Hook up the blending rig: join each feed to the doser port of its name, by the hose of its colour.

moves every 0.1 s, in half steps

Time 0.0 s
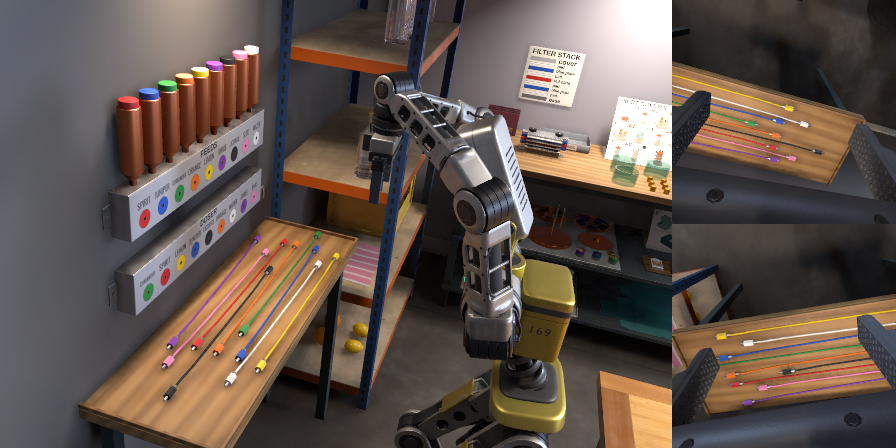C528 R548662626500600500476500403110e609629658 L539637555500600500476500403110e581617507

R500500500500500500460 L500500500500500500460
R498502500498502500460 L496504501502498498460
R494504501496504501460e494508509 L491508504505496497460
R487510501491508502460e489518520 L479518512509492496460e470508485
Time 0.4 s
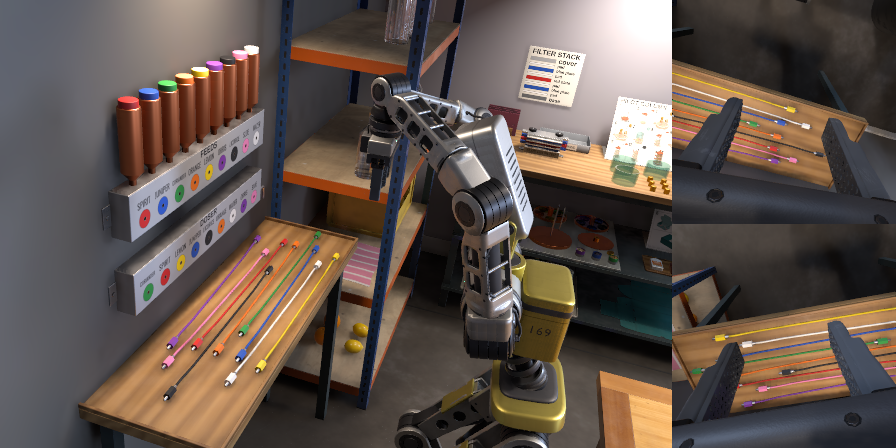C528 R548662626499600498473498404052e609630659 L538638555501600503478503403049e580617507

R481518502485512503460e488522526 L467530519516488493460e450516475
R473524500479518504487 L456540523521484490500e439524468
R469528499474522505500 L451546528525482487500e436530465
R467530501472522504500e488538536 L450548530527478488500e436534463
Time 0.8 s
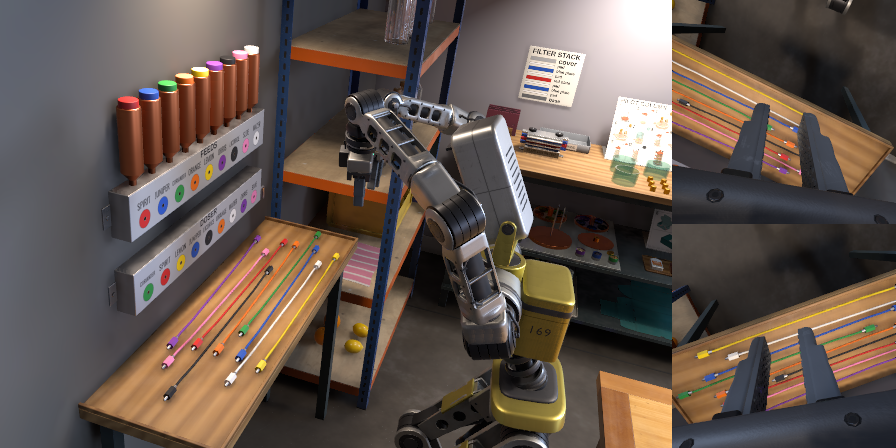C528 R542668626495598482461481410024e607635664 L528647561508598519491520402024e568622501

R465530501472524504500e488542538 L448548530527476488500e439540462
R463530502472524504500 L451546528527476488500e443542461
R465530501472524504500 L456544525527476488500e451542461
R465530501472524504500 L460542524527476488500
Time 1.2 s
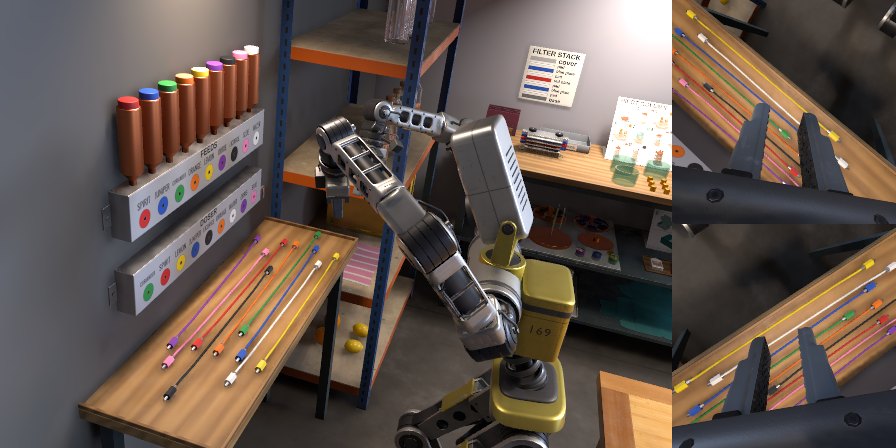C528 R534674626487592464447463424024e605643671 L518657567511591540511539409024e555631493

R465530501472524504500 L462540522527476490500
R463528500472524506500 L463538520527474490500
R465528501472526506500 L465536519527474490500
R465528502471526504500 L465536519525474489500
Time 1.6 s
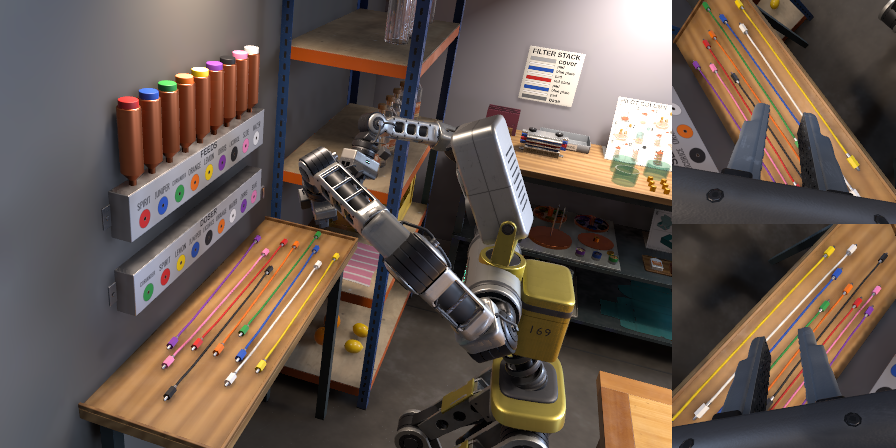C528 R526680627476582448436447445024e606650677 L510665571509580559531554422024e550637485

R465528502471526504500 L467536517525474487500
R465528502472526504500 L470534516525474487500
R465528501472526504500 L470532514525474489500
R467528501472526504500e507526514 L472530514524472491500e497520475
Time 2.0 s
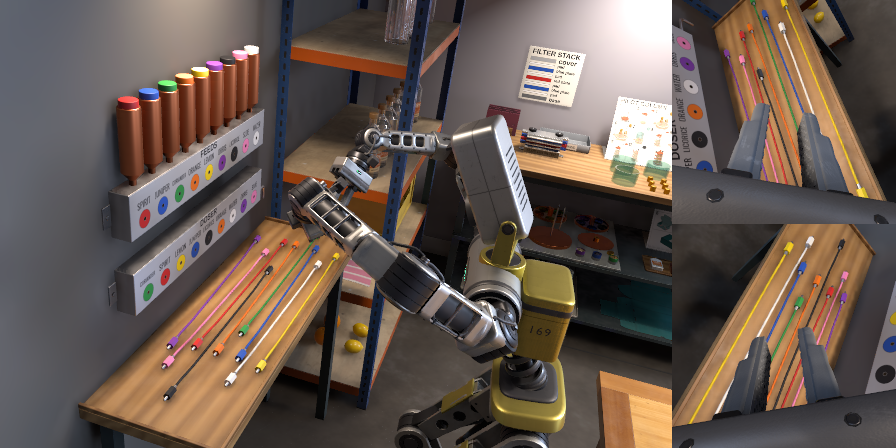C528 R518687627463569438429436471024e607657681 L503672575502567574550563441024e548643479

R467528503472526504500e510524512 L474530515523472489500e499518475
R469524503472526504500 L477528511523472489500e497520477
R469524501473526502500 L476530509523472489500e497522477
R471526502475526503500 L478528507523472489500e498520479
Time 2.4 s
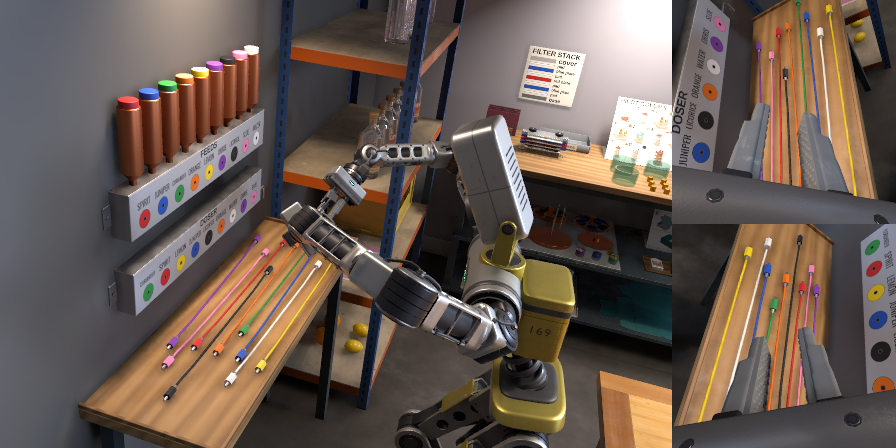C528 R512692627449555434428431499024e609663684 L498679577491553584566566465024e547648474

R473526502475528503500 L478526507523472489500e498518481
R474522505475528503500 L480524506523472491500
R474522505475528503500 L481524504521470490500
R477522503475528503500 L483522502519470488500
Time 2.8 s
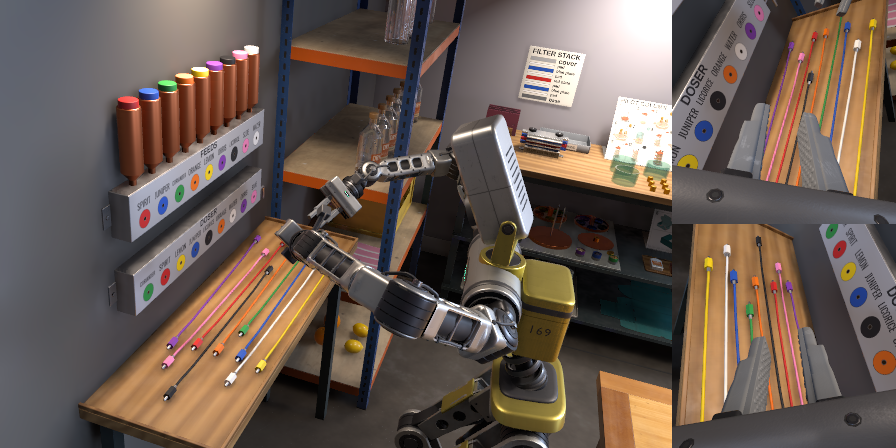C528 R506697628434542437432432527024e610667686 L494684579476541588576564491024e547651471

R478520505475530501500 L485520501519470488500
R480520506475530501500 L486522497519470490500
R483518504477530501500 L487520495519468490500
R484518507478532499500 L489518495517468487500
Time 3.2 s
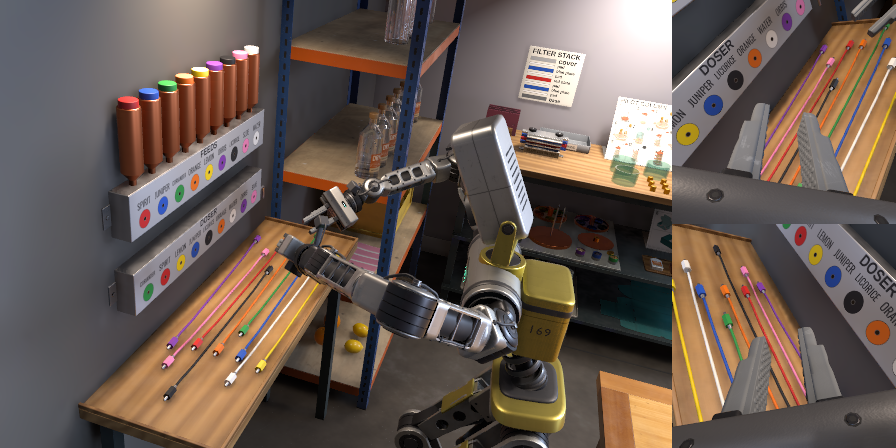C528 R502702629421531447441439553024e610670687 L491689578459531585581556518024e547651470

R488514508480532500500 L492518492515468487500
R490514506480532498500 L490518488513466488500e505482515
R492514507480532496500e486476489 L493516486513466488500
R494512509480532496500 L493516484513466487500
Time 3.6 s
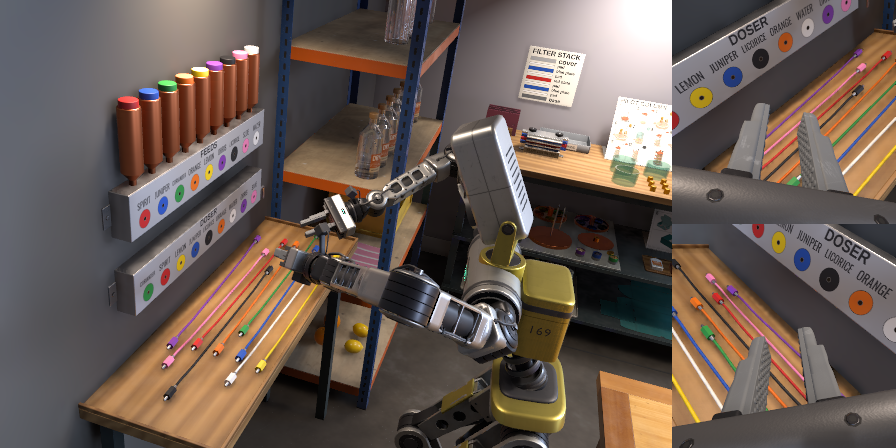C528 R500705631411526464455450574024e608665685 L490693575441528576578545544024e548647473

R497514512481532494500e487492493 L496514483511468486500e498494510
R501510513483534494500e489498495 L498514481509468486500e493508503
R504510511483534494500e488508499 L498514479509466486500e488516499
R506510511483534494500e487514501 L501514476509466486500e486520499
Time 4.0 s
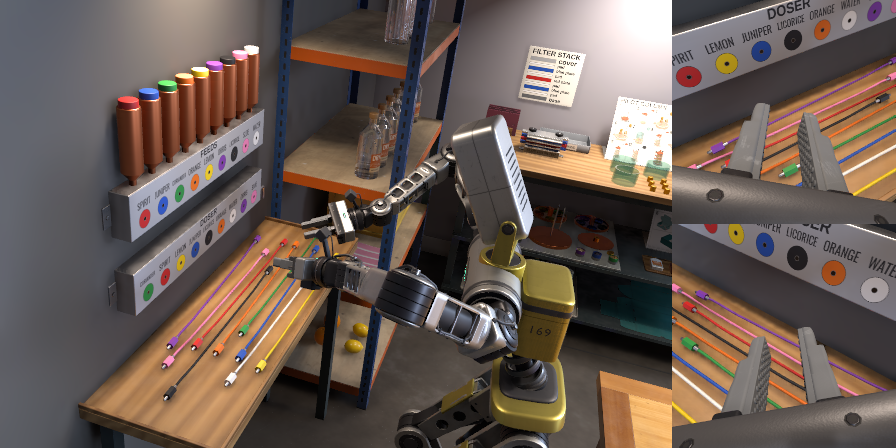C528 R500707633405526483474463589024e605664684 L489696571427530562568533565024e547648474

R508510512483532492500e487518503 L502516474509466488500e484524499
R512508513483532492500e487520503 L502516472509466488500e482528500
R513508515483534492500e485524503 L504514472509466486500e481526502
R515510514485534493500e482524500 L506514471509466486500
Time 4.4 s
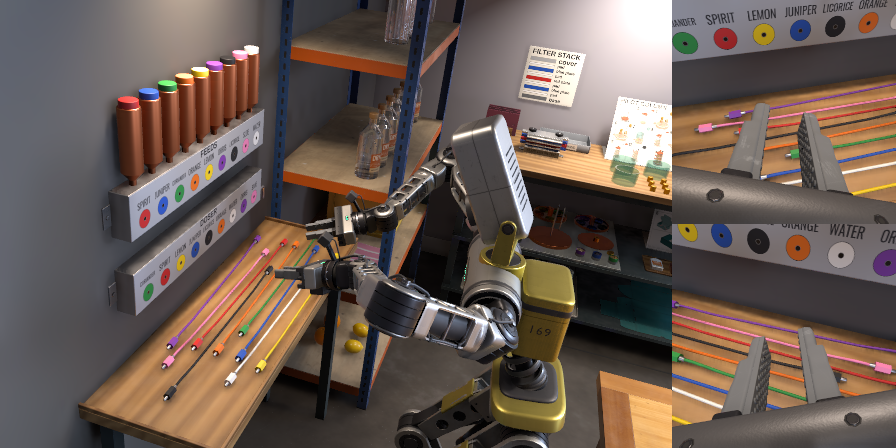C528 R503709636405531504496476597024e602669684 L490699565417534544552522582024e543653474

R517510514486534491500e479512495 L507514469509464488500
R520508513485534493500e475500491 L509514469509464488500
R522506513485534493500e476490489 L511514468509466488500
R526508514485534493500e478486487 L512516466509466488500
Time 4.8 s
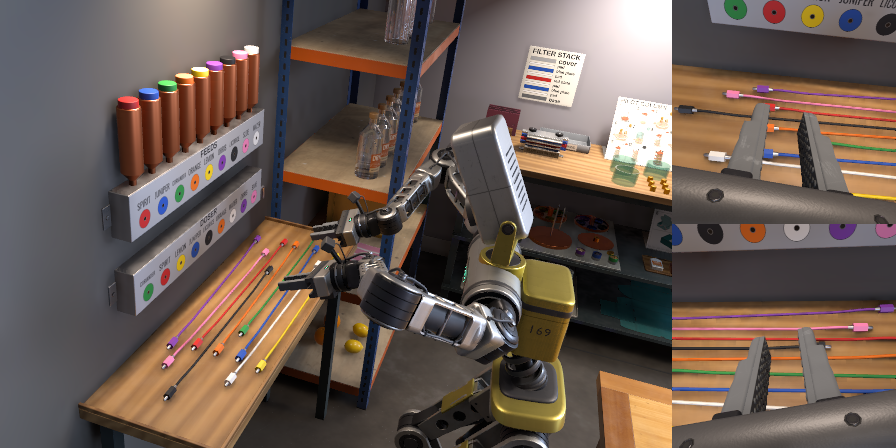C528 R507711639411538523519486597024e598670683 L492702558411540524530512595024e541652478

R526508514485534493500 L514516464509466488500
R528508512485534493500 L516516465509464488500
R530508511485536493500 L518516465509464488500
R534510512485536493500 L518518463507464487500
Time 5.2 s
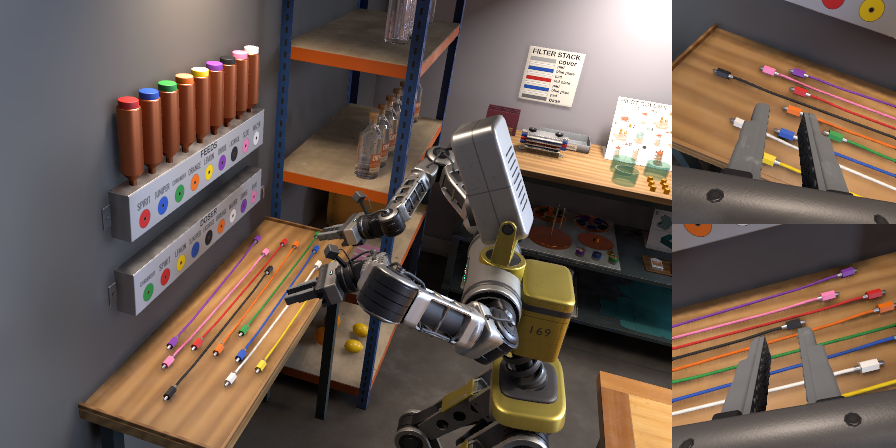C528 R514713642421546541544495590024e593667680 L496706550412548503505504600024e540652482

R534510512485534493500 L521518462509466488500
R536510512487534493500 L523516462509464488500
R539510511487536493500e481484484 L523516462509464488500
R541510509487536493500e482484482 L525516462506464489500
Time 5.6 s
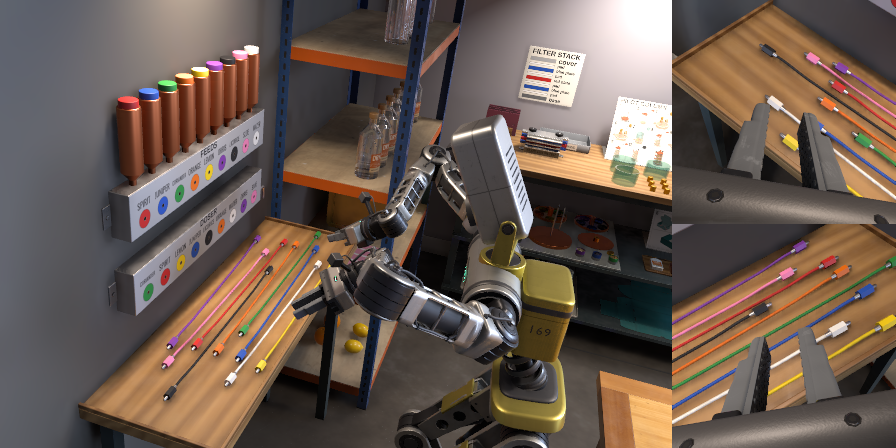C528 R522715644436555554565501576024e589666677 L500709542419556484479498598024e539652484

R541508509487536495500e487490487 L527518461506464489500
R543510507487536495500 L529518463508464490500
R546510506487536493500 L529518461508464490500
R546510504487534493500e493480486 L531518462508464490500
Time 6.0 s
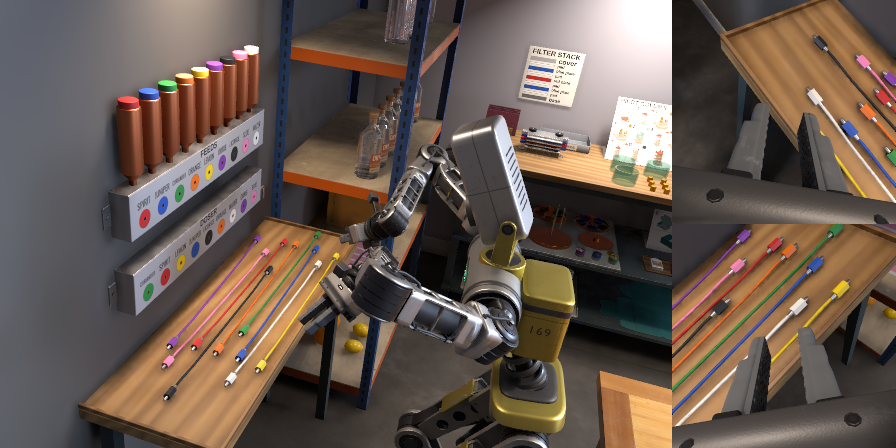C528 R532717645454563563583505556024e586665675 L507713533430563467453495588024e538653484

R546510504489536494500e496462481 L531518462506464489500
R548508504489536495500e501456478 L532516464506464489500e506490499
R548508504489536495500e504466482 L532516464508464490500e512480501
R549508502489536494500e502480490 L534514467508464492500e509488496
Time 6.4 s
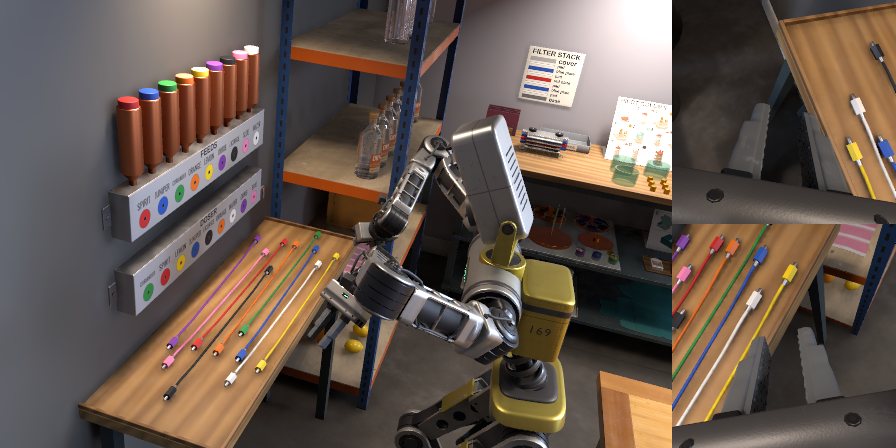C528 R542719646474570567595505531024e586657671 L514716525446570454431494572024e539652484

R547510500489536494500e502482490 L532516466506464489500
R547510500489536494500e506482493 L532518466506464489500
R548508498489536495500e506492499 L534516467506464489500
R544506497489534495500e507502506 L533514470506468491500
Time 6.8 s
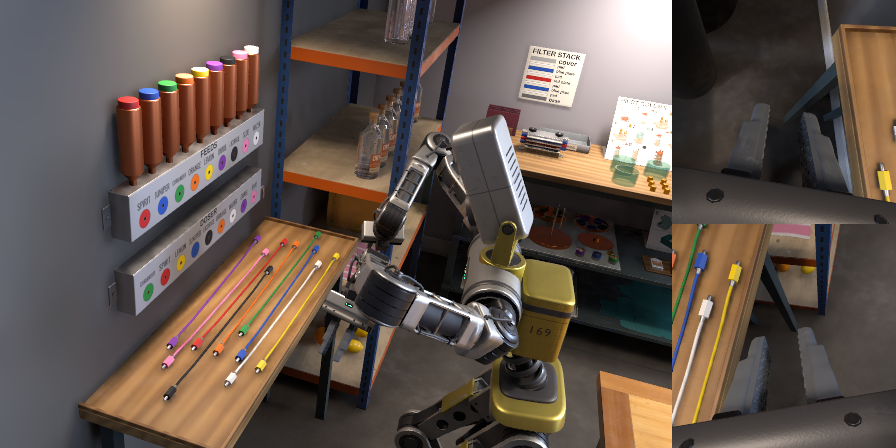C528 R553721646495576565600503504024e587654670 L521720518465576445414497551024e539653481

R537506498491528494500 L528512475504472493500
R527506498493522496500 L520510482503478495500
R516504500497514497500 L513506488503484497500
R510502500498508498500 L508502493
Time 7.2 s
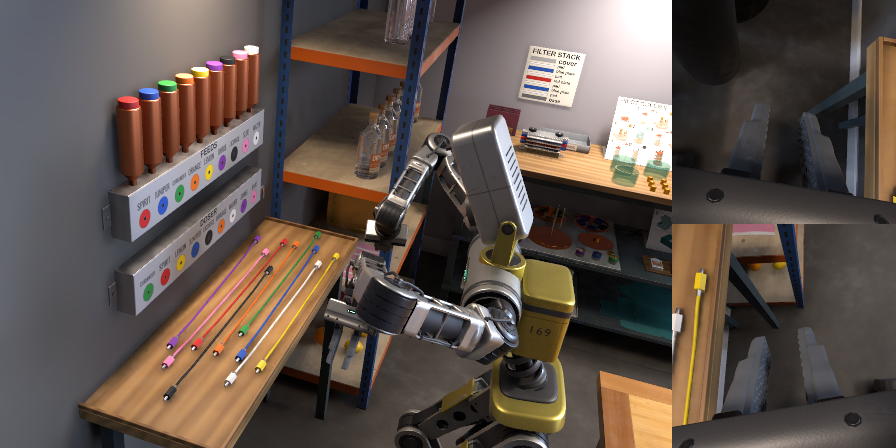C528 R558722646506579561599500490024e588655671 L525722515476579443407499538024e540655478

L502500498500498498500
L500500500
hold
hold
B500500497
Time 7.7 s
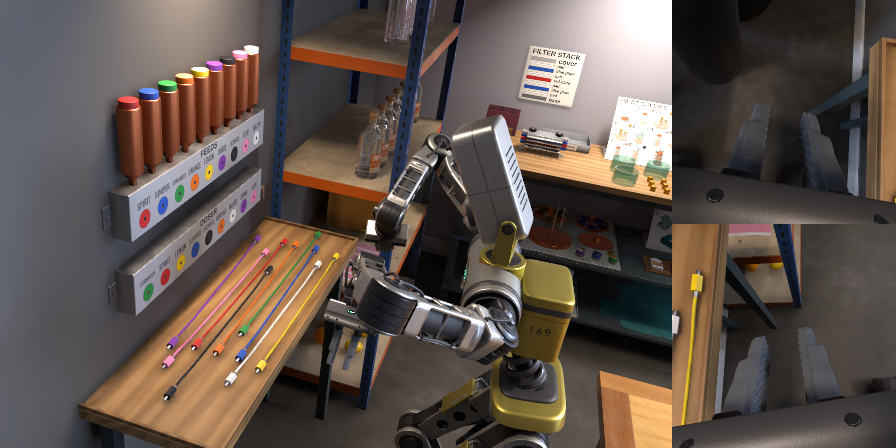C528 R558722646507579561599500489024e588655671 L525722515477579443407500537024e540655478

B500500491
B500500488
B501500493
B508500499
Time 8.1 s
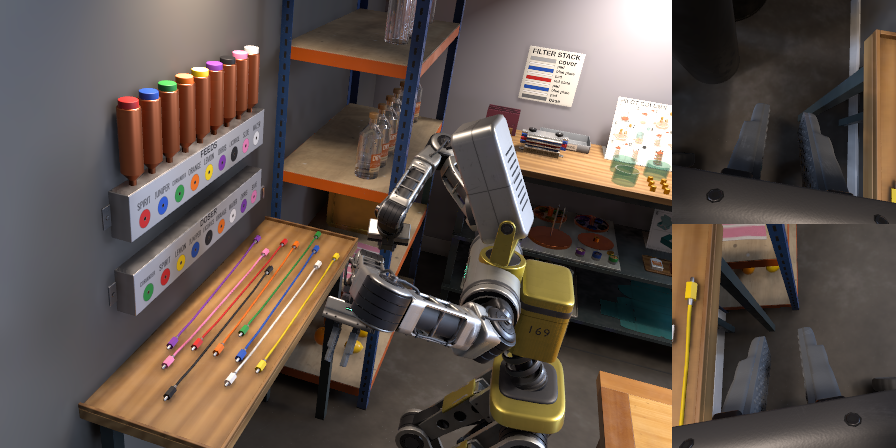C528 R560722647508579561599500487024e591655672 L524722517475579444408500540024e538655480

B520500501
B534500501
B546500501
B555500501
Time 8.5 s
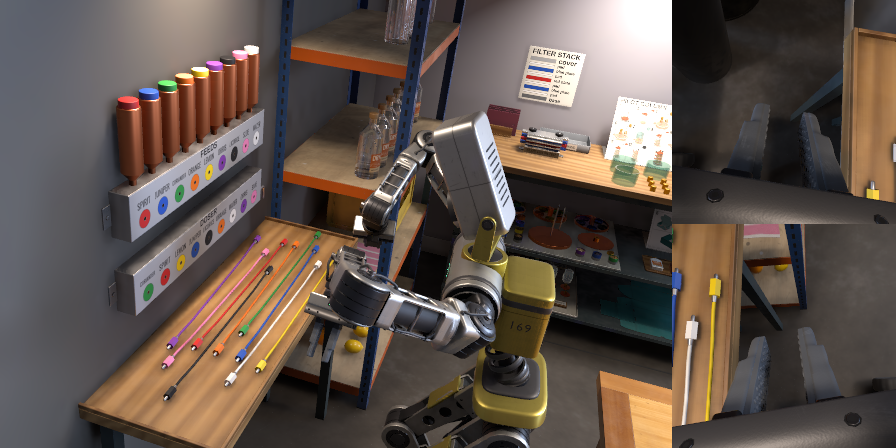C528 R548722651508579561599500487024e578655675 L512722520475579444408500540024e525655483

R498500500 B561500501
B563500501
B561500501
B557500501
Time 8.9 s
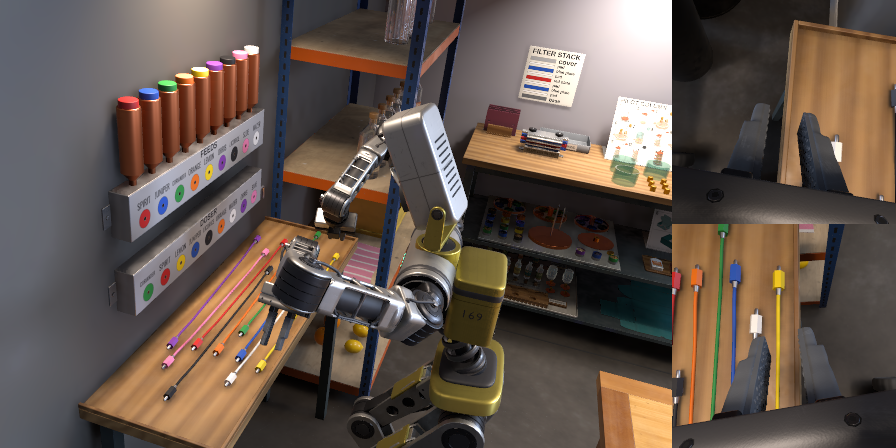C528 R521722657508579561599500487024e552655682 L486722527476579443408500539024e500655490

B549500500
B539500500
B527500500
B514500501
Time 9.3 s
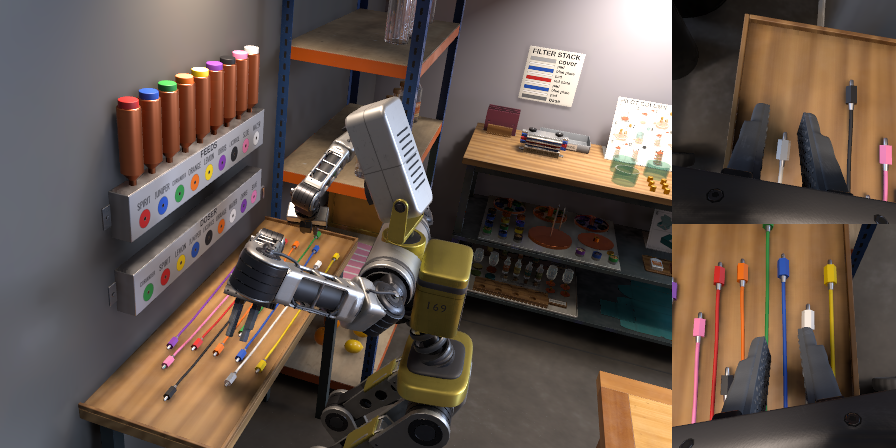C528 R504722662508579561599499487024e534655687 L468722532476579443408500539024e483655494

B504500494
B499500480
B499500465
R502500502 L499500504 B500500460
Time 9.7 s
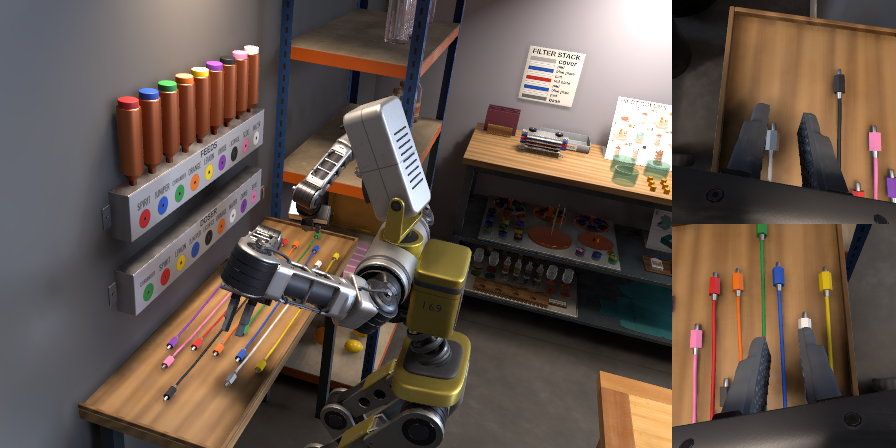C528 R508722665511579561598500482024e540655689 L466722537473579445410500544024e478655499

B500500468
R500500500 L500500500
L501500496
hold
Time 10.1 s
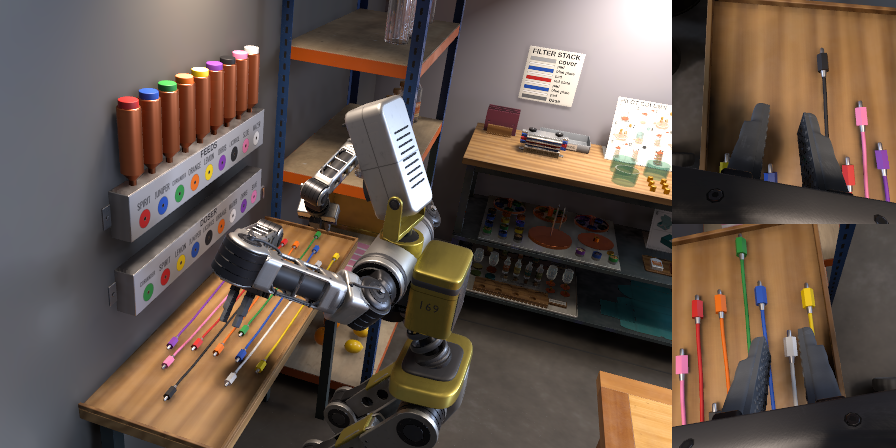C528 R514722669515579560597500477024e547655690 L464722543470579446413500549024e474655505

R498500500
hold
hold
hold
R495504505500498500500 L495504503
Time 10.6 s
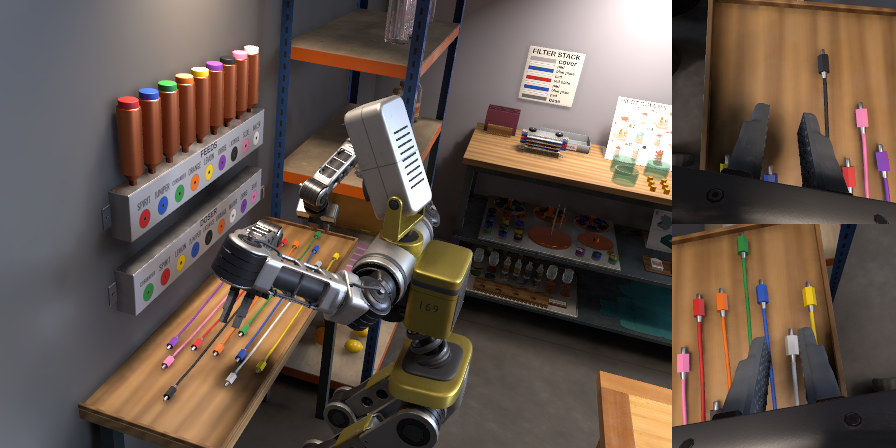C528 R513722669515579560597500477024e546655690 L464722543470579446413500549024e474655504

R485510511502494500500 L490508508500498502500
R471518518504488499500 L480516516499494504500
R459526528506484499500 L470522524501492506500
R444536539508478500500 L460530532500490510500
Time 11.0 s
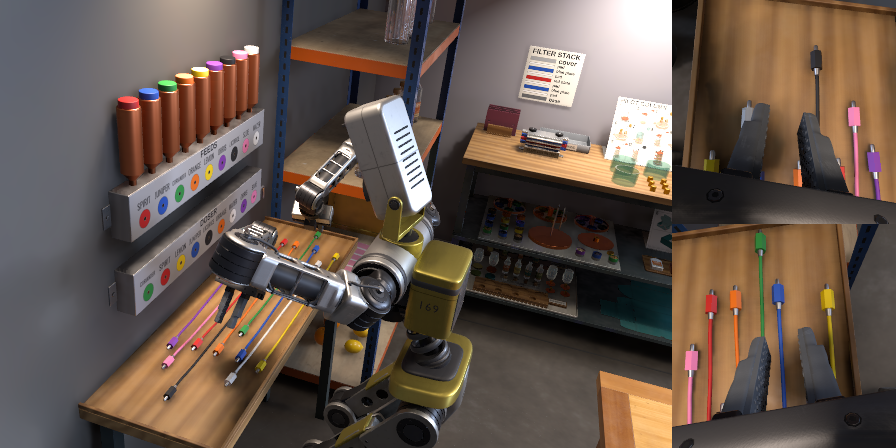C528 R507725673510577563599500484024e544657690 L460725546470578445411498546024e471657509

R435544545511474498500 L455538537497490512500
R428548550515470499500e473520494 L456544540495490511500
R425550551516468501500e471520492 L458546540493490513500
R423550551518468502500e471530494 L469546538490492518500
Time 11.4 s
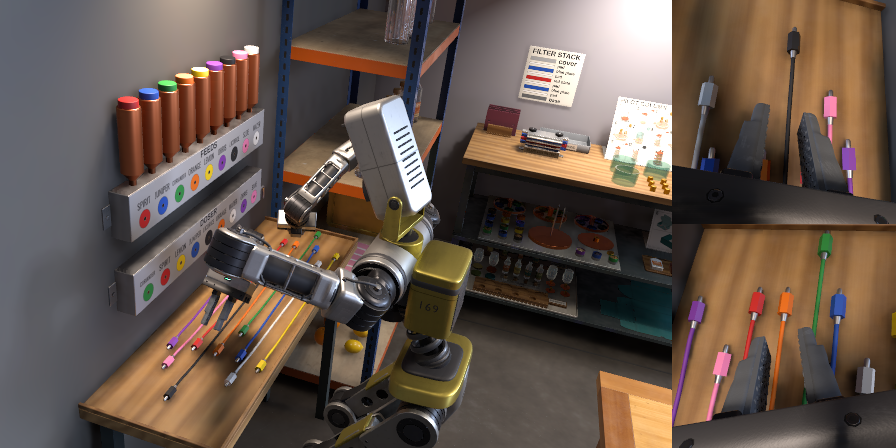C528 R492735683497570571600499505024e538662689 L450734554468573440408491539024e467662523

R423552551518468502500e476552505 L478548536487496520500
R423550551518468502500e486572515 L483548533487498522500
R425546551516470503500e498574520 L478544534491498523500
R431534544511476505500e502566517 L459536538498492518500
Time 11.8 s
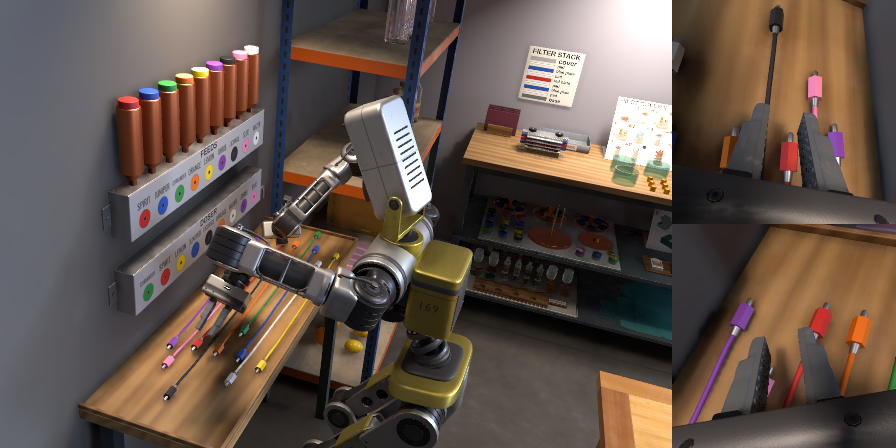C528 R476746694480561577596498527024e535675692 L446744562459562433409480537024e465670539

R440522538507480506500e504546511 L436528539504486511500
R457512527503486505500 L433518534503486503500
R472506516502492502500 L445510527505488497500
R484502509500496502500 L462504516505492497500
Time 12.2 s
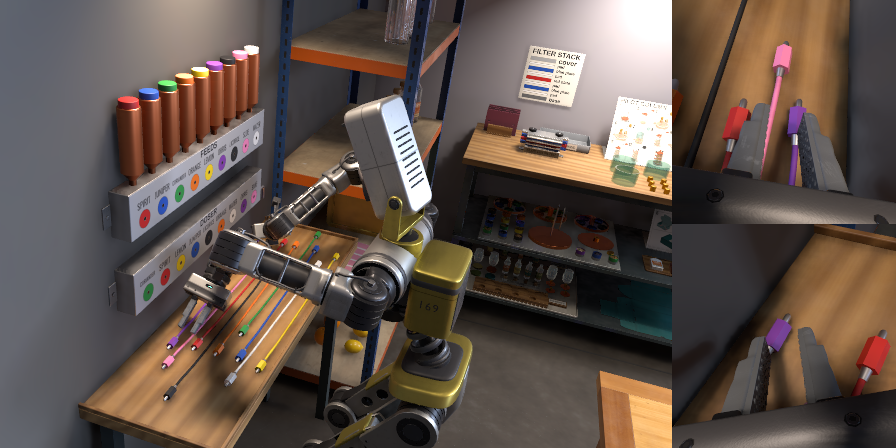C528 R467749701470557576593499537024e535682693 L433748570464561430407476527024e465677548

R491502504 L476502509503496497500
L489502504
R498500500500498500500
R498502500
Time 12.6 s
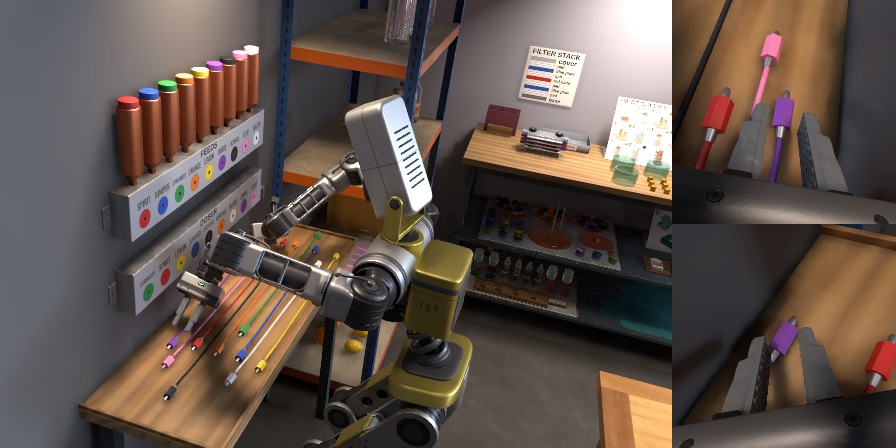C528 R465750701469557576592500538024e535682693 L430749571465563430406476526024e465678549

hold
R500500500500500500520
hold
hold
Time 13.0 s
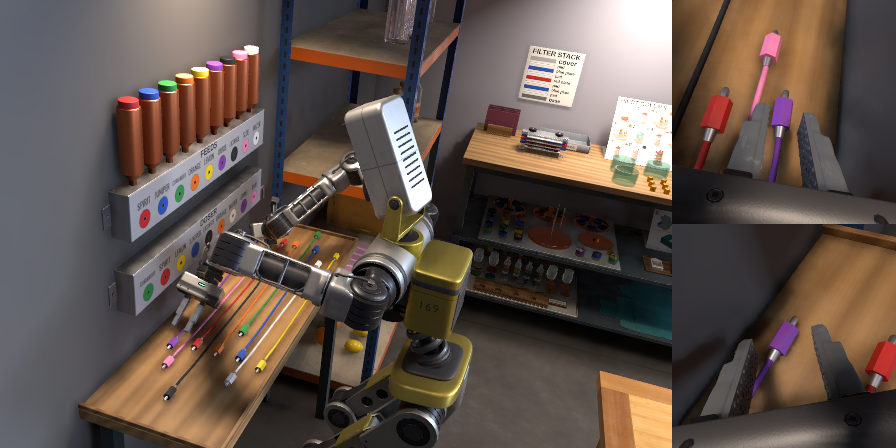C528 R465750701469557576592500538044e535682693 L430749571465563431406476526024e465678549

hold
R500502502
R497504505
R496508509
R493512513
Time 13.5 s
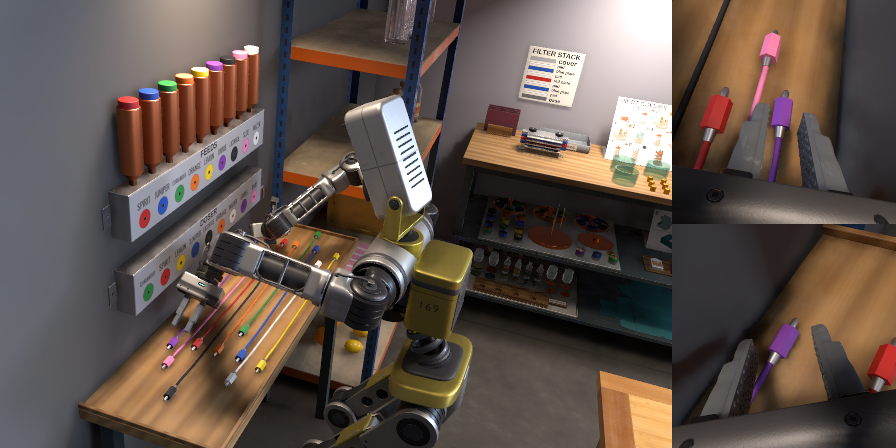C528 R465750702469557576592500538044e535682693 L430749571465563431406476526024e465678548

R493518515e502518502
R494522511e500528502
R497524505e502524502 L500498500
R500520502e498516500
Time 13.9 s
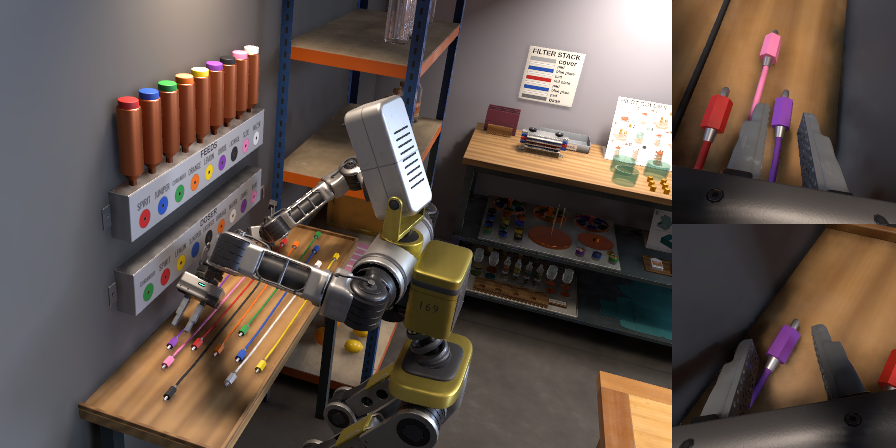C528 R464755704469557576592500538044e535687693 L430749571465563431406476526024e465679548

R500516498e498514500
R505506497e500504500
R515504495500500500492
R526500493
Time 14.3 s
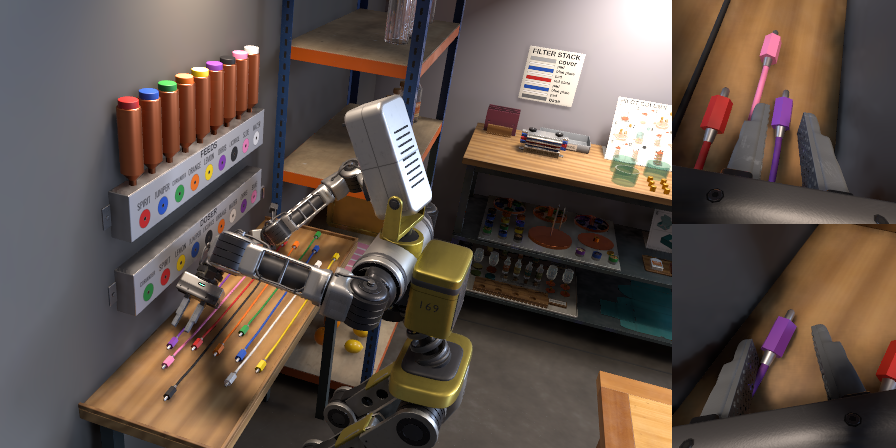C528 R465757704469557576592500538036e535688694 L430749571465563430406476526024e465678549

R537500490
R539500488
R538502488
R528502492
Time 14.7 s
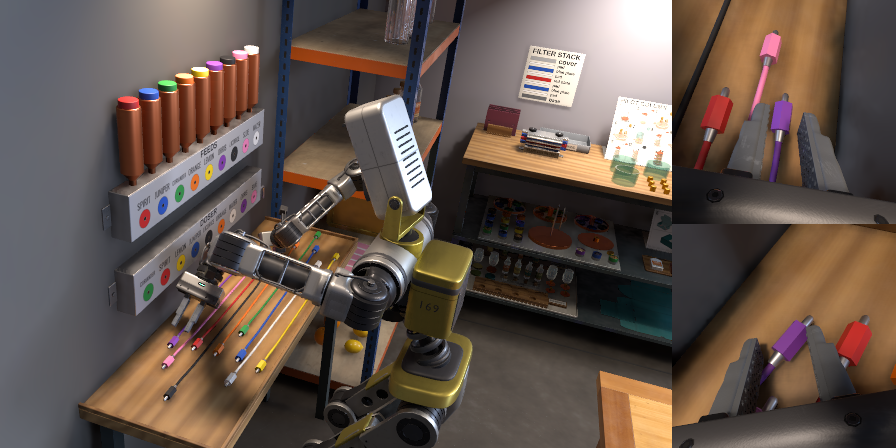C528 R473757701469557576592500538036e540688696 L430749571465563430406476526024e465678549

R519500496500502500508
R511492498
R504482499
R500468500500504500500
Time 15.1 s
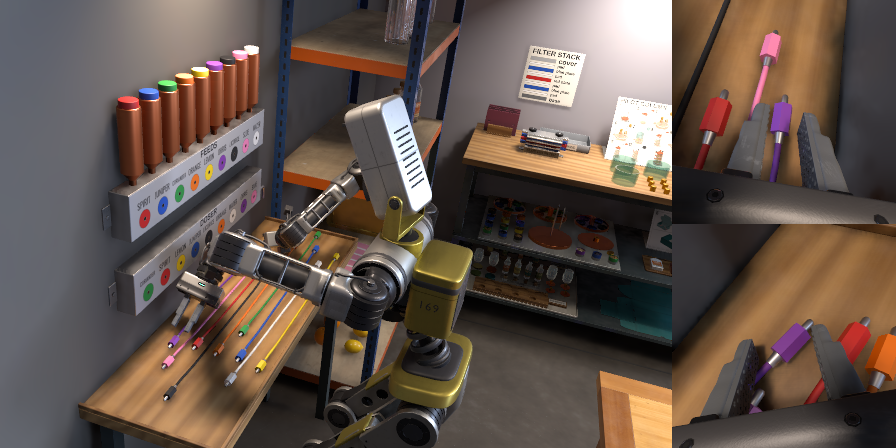C528 R476755700469557576593500538044e542687697 L430749571465563431406476526024e465678549

R498464500500508502500
R499476496497518505500
R499490494496528507480
R497498493496534507500
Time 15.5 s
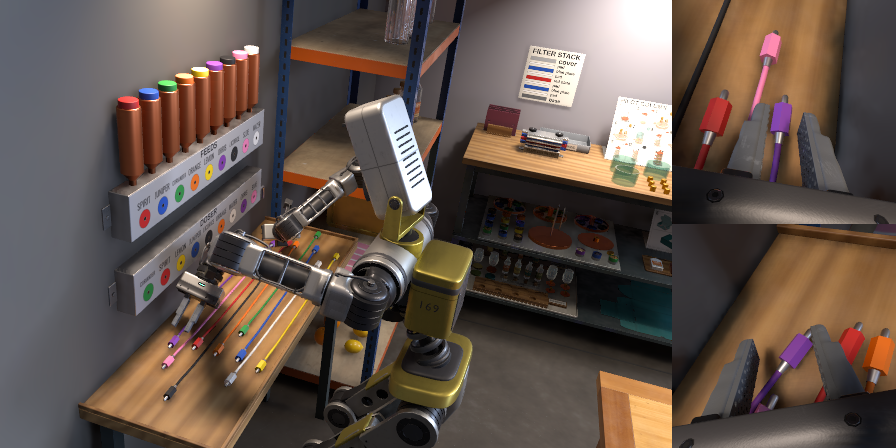C528 R476749700477558578597504525029e540686696 L430749571465563430406476526024e465678549

R497500493498538510500
R499500494498538510500e462508475
R499498494496536509500
R497498493496536509500
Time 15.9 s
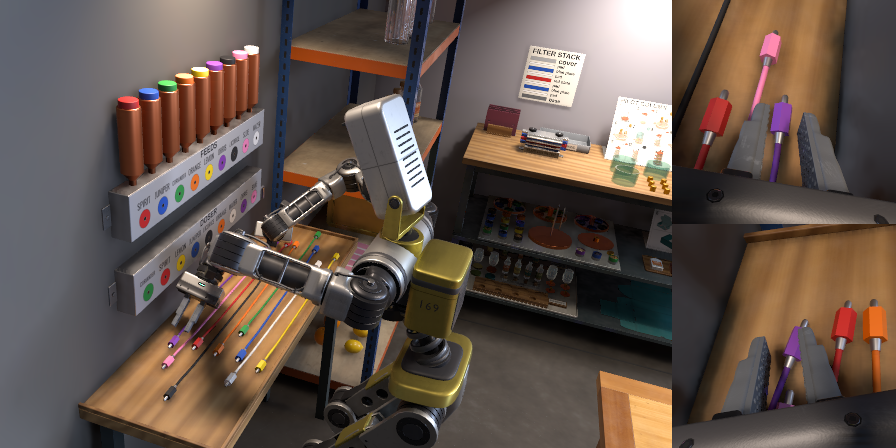C528 R476749698495558581599511498024e532687691 L430749571465563430406476526024e465678549

R497500493496536509500
R497498493496536509500
R499498494496536509500e474502480
R499500494498532508500e474492478
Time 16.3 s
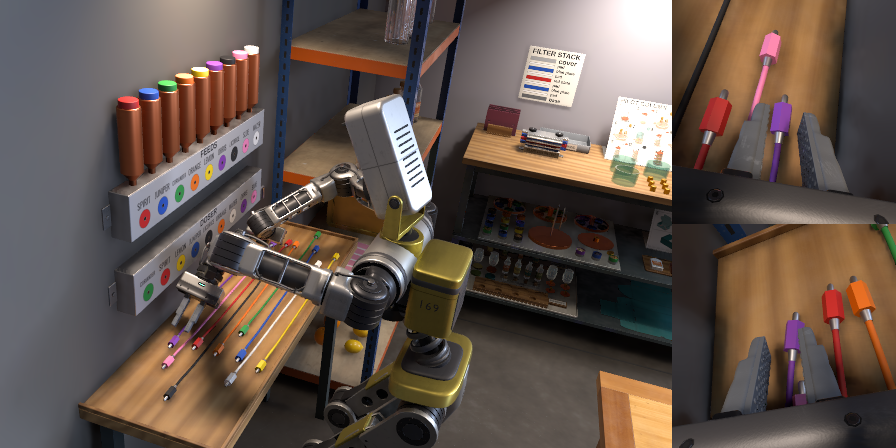C528 R475749697513561578594517471024e527690687 L430749571465563431406476526024e465678549

R499498496498526508500
R500498498497520505500e488494489 Le502500502
R500502498498512502500
R498500500
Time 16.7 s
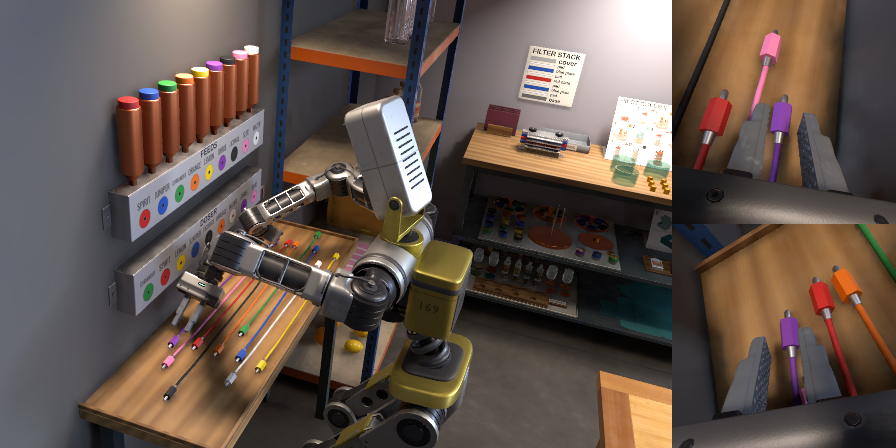C528 R475749696523563574588520456024e524688684 L430749571465563431406476526024e465678549

hold
hold
R503504505502502502500 L497502497500498500500
R506508511502504502500 L495506493
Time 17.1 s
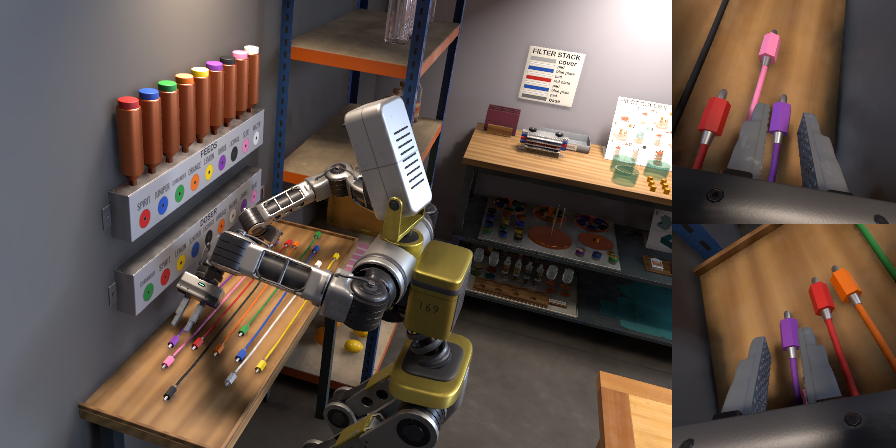C528 R476749697523563574587521455024e524689684 L429749571464562431407475526024e465678549

R512514521500506502500 L493512486500496500500
R512518527500506502500 L490516481502496502500
R509522523502504502500 L489520485
R503524513502502502500 L492522492502500500500
